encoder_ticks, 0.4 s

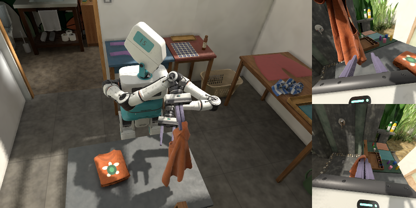R joints 109 -13 -55 62 30 -104 -123, 605 69 1300, 87 -7 -50, -7 -100 0, 3. L joints 83 40 -88 138 15 -81 83, 505 46 1040, 89 -31 -34, -33 -94 -1, 55. Torso joints 324. Base. Camera 1205 -251 2069, -70 21 -68, 24 97 6
3288,1896,1424,2752,2394,864,650,3,2987,2503,1052,3622,2221,1132,2990,55,324,0,0,2048

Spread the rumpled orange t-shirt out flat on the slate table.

3331,1867,1374,2678,2421,863,696,5,2969,2305,994,3542,2095,867,3080,52,323,0,0,2048
